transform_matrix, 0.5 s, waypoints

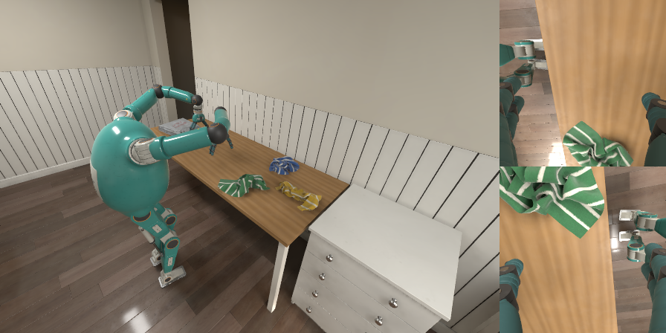R 451 -170 1062, 1 0 -100, -100 1 -1, 126, tips 0 -75 146, 12 74 147, -12 74 146. L 456 134 1064, 0 -1 -100, 100 -1 0, 126, tips 0 75 145, 12 -74 146, -12 -74 147. Base. Camera -168 -1180 1666, 55 65 -52, 78 -62 5
right matrix: -0.009 -1.000 0.006 0.451 -1.000 0.009 -0.002 -0.170 0.002 -0.006 -1.000 1.062; gripper: 0.126; thumb: 0.000 -0.075 0.146; index: 0.012 0.074 0.147; middle: -0.012 0.074 0.146
left matrix: 0.007 1.000 -0.001 0.456 1.000 -0.007 -0.007 0.134 -0.007 0.000 -1.000 1.064; gripper: 0.126; thumb: 0.000 0.075 0.145; index: 0.012 -0.074 0.146; middle: -0.012 -0.074 0.147
base: 0.000 0.000 0.000

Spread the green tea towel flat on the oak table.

right middle: -0.012 0.073 0.147
left matrix: 0.008 1.000 -0.001 0.456 1.000 -0.008 -0.007 0.134 -0.007 -0.001 -1.000 1.064; index: 0.012 -0.074 0.147; middle: -0.012 -0.073 0.147
base: 0.021 -0.059 0.027
